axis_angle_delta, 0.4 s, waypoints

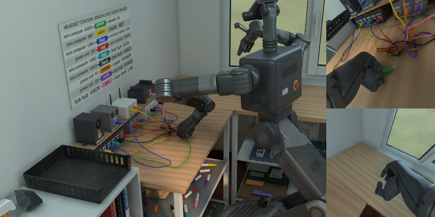R 397 -337 326, 35 21 -91, 52 -85 0, 6, tips 18 32 107, 18 63 107, 7 44 74, -10 40 66, -21 39 59. L 386 178 -2, 15 -7 -99, -41 -91 0, 0, tips 17 -37 107, 19 -52 108, 7 -44 65, -10 -41 58, -21 -40 52. Base. Camera -786 1531 907, 65 -66 -38, -73 -68 -6

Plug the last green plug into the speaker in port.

right position: 0.0 0.0 0.0; rotation: -0.89 -0.45 -0.03 0.1; gripper: 0.6; thumb: 0.0 0.0 0.0; index: 0.0 0.0 0.0; middle: 0.0 0.0 0.0; ring: 0.0 0.0 0.0; little: 0.1 0.0 0.0
left position: -0.4 2.0 3.2; rotation: -0.21 -0.44 0.87 0.5; thumb: 0.2 -0.8 -0.4; index: 0.2 0.8 -0.5; middle: 0.0 0.0 0.2; ring: -0.1 -0.1 0.1; little: 0.0 0.0 0.1
base: 0.0 0.0 0.0
